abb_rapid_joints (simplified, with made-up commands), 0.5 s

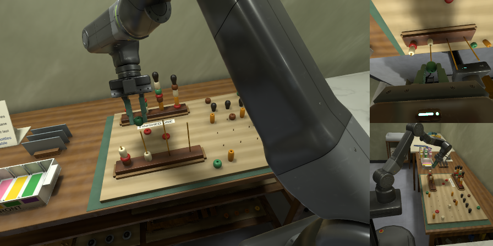R joints -31 50 58 18 96 35, 512 277 193, -50 5 -86, -10 -99 0, 27. Torso joints 472. Base. Camera 16 243 533, 77 -16 -61, -27 -96 -9
MoveAbsJ [-31.0,50.0,58.1,17.5,96.4,35.0], v10, fine, tool0;
g_MoveTo 26.5;
Set_torso [472.5];
Set_base [0.0,0.0,0.0];

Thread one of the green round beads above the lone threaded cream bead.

MoveAbsJ [-32.3,48.5,62.3,17.8,93.7,34.8], v50, fine, tool0;
g_MoveTo 22.7;
Set_base [-0.1,0.0,0.0];
